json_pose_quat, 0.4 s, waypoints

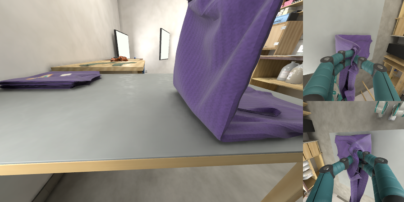R 375 -39 297, 13 -41 -90, -28 86 -43, 0, tips 0 -7 142, 12 10 144, -12 7 144. L 570 22 308, 13 -39 -91, 28 -87 41, 0, tips 0 5 142, 12 -8 144, -12 -8 144. Base. Head 15 25. Camera 184 24 141, 88 23 -42, 26 -97 0
{"right": {"position": [0.375, -0.039, 0.297], "rotation": [0.032, -0.150, 0.964, -0.216], "gripper": 0.000, "thumb": [0.000, -0.007, 0.142], "index": [0.012, 0.010, 0.144], "middle": [-0.012, 0.007, 0.144]}, "left": {"position": [0.570, 0.022, 0.308], "rotation": [0.207, 0.966, 0.151, 0.036], "gripper": 0.000, "thumb": [0.000, 0.005, 0.142], "index": [0.012, -0.008, 0.144], "middle": [-0.012, -0.008, 0.144]}, "base": [0.000, 0.000, 0.000], "head": [0.261, 0.435]}

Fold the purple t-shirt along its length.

{"right": {"position": [0.369, -0.020, 0.296], "thumb": [0.000, 0.018, 0.126], "index": [0.012, -0.011, 0.134], "middle": [-0.012, -0.012, 0.134]}, "left": {"position": [0.565, 0.042, 0.308], "thumb": [0.000, -0.019, 0.127], "index": [0.012, 0.013, 0.134], "middle": [-0.012, 0.012, 0.134]}, "base": [0.006, -0.017, 0.000]}
